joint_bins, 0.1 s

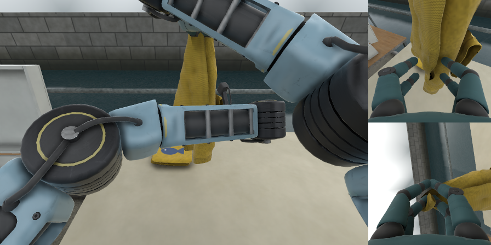R joints 125 -7 -89 43 -137 90 67, 659 -62 600, 85 -46 -26, -23 13 -96, 0, tips 19 -3 131, 19 6 133, -19 8 134, -19 -6 132. L joints 113 -18 -106 59 -121 94 10, 600 -66 342, 79 40 -47, 45 -89 -1, 43, tips 19 29 131, 19 -30 131, -19 -30 131, -19 30 131. Torso joints 692. Base. Head 0 32. Camera 145 -1 615, 85 0 -53, 0 -100 0

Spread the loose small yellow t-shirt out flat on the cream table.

128 128 128 128 128 128 128 0 128 128 128 128 128 128 128 128 128 128 128 128 128 128 128 128 128 128 128 99 128 128 128 128 128 128 128 128 128 128 128 128 128 128 128 128 128 128
